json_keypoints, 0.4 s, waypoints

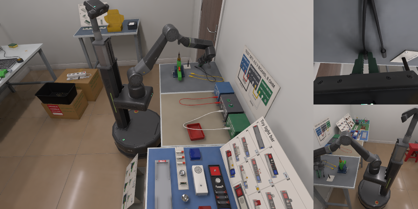R 571 359 816, -29 49 -82, -86 -52 -1, 10. Base. Camera 562 -1129 1699, -21 70 -68, 97 23 -6
{"arm": {"points": [606.3, 299.7, 914.6, 584.3, 366.8, 816.5, 558.3, 351.2, 816.3]}, "base": [0.0, 0.0, 0.000]}

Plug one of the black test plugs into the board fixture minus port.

{"arm": {"points": [602.8, 291.1, 969.8, 580.0, 356.8, 871.5, 562.3, 347.5, 871.4]}, "base": [0.2, 0.0, 0.001]}
